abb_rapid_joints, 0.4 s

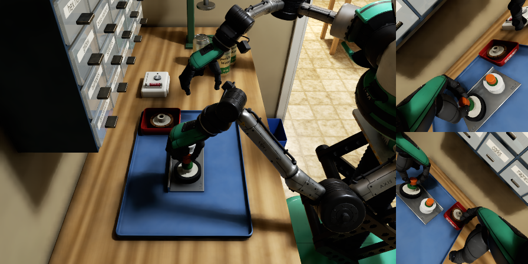R joints 103 40 -83 99 68 -74 49, 582 -88 135, 1 0 -100, 98 22 1, 75, tips 15 2 124, 24 91 125, 6 92 125, -10 40 66, -21 39 60. L joints 57 16 -21 92 26 -95 12, 623 144 85, 1 0 -100, -98 21 -1, 15, tips 16 -31 124, 24 -59 125, 6 -61 125, -10 -43 56, -22 -42 51. Torso joints 230. Base. Camera 588 699 681, 1 -73 -68, -100 0 -1
T_ROB_R: MoveAbsJ [103.5,40.4,-83.4,98.9,68.1,-73.5,48.6], vmax, fine, tool0;
T_ROB_R: g_MoveTo 74.9;
T_ROB_R: Set_thumb [15.3,1.5,124.2];
T_ROB_R: Set_index [23.9,91.3,124.9];
T_ROB_R: Set_middle [6.4,91.7,125.4];
T_ROB_R: Set_ring [-9.8,40.1,65.7];
T_ROB_R: Set_little [-21.5,38.8,59.8];
T_ROB_L: MoveAbsJ [57.0,15.7,-21.1,91.8,26.0,-94.8,12.2], vmax, fine, tool0;
T_ROB_L: g_MoveTo 14.6;
T_ROB_L: Set_thumb [15.7,-30.8,124.1];
T_ROB_L: Set_index [23.6,-59.5,125.3];
T_ROB_L: Set_middle [5.5,-61.3,125.2];
T_ROB_L: Set_ring [-10.1,-42.6,56.0];
T_ROB_L: Set_little [-21.8,-41.5,51.2];
Set_torso [230.1];
Set_base [0.0,0.0,0.0];

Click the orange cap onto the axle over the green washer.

T_ROB_R: MoveAbsJ [103.5,40.4,-83.4,98.9,68.1,-73.6,48.6], vmax, fine, tool0;
T_ROB_R: g_MoveTo 75.0;
T_ROB_R: Set_thumb [15.4,2.5,124.2];
T_ROB_R: Set_index [23.9,91.4,124.9];
T_ROB_R: Set_middle [6.4,91.9,125.4];
T_ROB_R: Set_ring [-9.8,40.3,65.7];
T_ROB_R: Set_little [-21.2,38.7,59.8];
T_ROB_L: MoveAbsJ [55.0,16.1,-21.3,92.2,25.6,-93.1,12.2], vmax, fine, tool0;
T_ROB_L: g_MoveTo 0.4;
T_ROB_L: Set_thumb [16.6,-49.7,118.0];
T_ROB_L: Set_index [22.7,-51.6,122.6];
T_ROB_L: Set_middle [5.4,-51.2,121.5];
T_ROB_L: Set_ring [-10.5,-42.1,56.4];
T_ROB_L: Set_little [-21.1,-40.7,52.0];
Set_base [-0.1,-0.2,0.0];
